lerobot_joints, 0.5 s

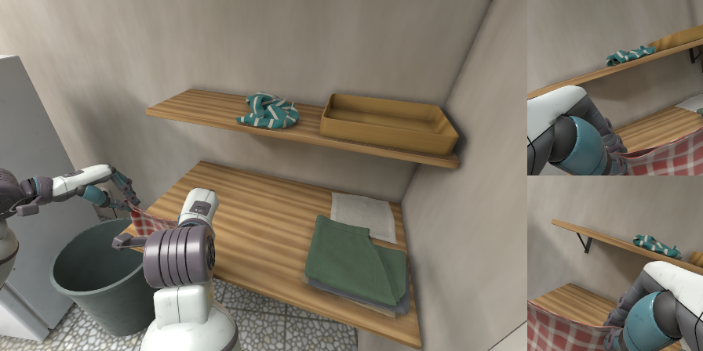R joints 31 17 -8 139 22 -80 24, 607 -107 1060, 36 34 -87, 91 9 41, 0, tips 21 47 154, 31 65 156, 6 64 156. L joints 30 16 -8 139 22 -79 24, 607 102 1060, 37 -36 -86, -90 8 -42, 0, tips 23 -47 155, 31 -64 155, 6 -61 154. Torso joints 502. Base. Camera 246 -393 1504, 78 26 -57, 33 -94 2
{"right_j1.pos": 30.5, "right_j2.pos": 17.0, "right_j3.pos": -8.5, "right_j4.pos": 138.9, "right_j5.pos": 21.8, "right_j6.pos": -80.3, "right_j7.pos": 24.2, "right_grip.pos": 0, "right_thumb_x.pos": 21.2, "right_thumb_y.pos": 47.3, "right_thumb_z.pos": 154.4, "right_index_x.pos": 31.2, "right_index_y.pos": 65.0, "right_index_z.pos": 155.7, "right_middle_x.pos": 5.8, "right_middle_y.pos": 63.5, "right_middle_z.pos": 155.6, "left_j1.pos": 29.8, "left_j2.pos": 16.3, "left_j3.pos": -8.3, "left_j4.pos": 138.9, "left_j5.pos": 21.9, "left_j6.pos": -78.6, "left_j7.pos": 24.1, "left_grip.pos": 0, "left_thumb_x.pos": 22.5, "left_thumb_y.pos": -47.1, "left_thumb_z.pos": 154.8, "left_index_x.pos": 31.1, "left_index_y.pos": -64.4, "left_index_z.pos": 155.5, "left_middle_x.pos": 5.9, "left_middle_y.pos": -61.0, "left_middle_z.pos": 153.9, "t1.pos": 501.8, "forward.pos": 0.0, "left.pos": 0.0, "turn_left.pos": 0.0}

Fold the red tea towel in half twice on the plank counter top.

{"right_j1.pos": 32.5, "right_j2.pos": 16.6, "right_j3.pos": -8.9, "right_j4.pos": 134.8, "right_j5.pos": 21.7, "right_j6.pos": -76.9, "right_j7.pos": 22.8, "right_grip.pos": 0, "right_thumb_x.pos": 23.3, "right_thumb_y.pos": 70.6, "right_thumb_z.pos": 146.7, "right_index_x.pos": 29.1, "right_index_y.pos": 48.5, "right_index_z.pos": 149.8, "right_middle_x.pos": 6.4, "right_middle_y.pos": 55.9, "right_middle_z.pos": 151.7, "left_j1.pos": 31.9, "left_j2.pos": 16.0, "left_j3.pos": -8.7, "left_j4.pos": 134.7, "left_j5.pos": 21.9, "left_j6.pos": -75.3, "left_j7.pos": 22.7, "left_grip.pos": 0, "left_thumb_x.pos": 23.5, "left_thumb_y.pos": -71.7, "left_thumb_z.pos": 146.1, "left_index_x.pos": 29.2, "left_index_y.pos": -48.9, "left_index_z.pos": 149.6, "left_middle_x.pos": 6.4, "left_middle_y.pos": -56.0, "left_middle_z.pos": 151.3, "t1.pos": 501.8, "forward.pos": -0.1, "left.pos": 0.0, "turn_left.pos": 0.0}
